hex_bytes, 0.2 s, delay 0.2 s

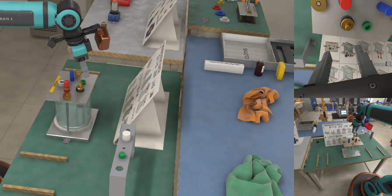R -166 806 1408, 23 97 8, -29 -1 96, 43. Camera 1841, 4 54 84, 100 -7 0

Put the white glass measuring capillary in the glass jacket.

70B5E388A83C81790E9C8
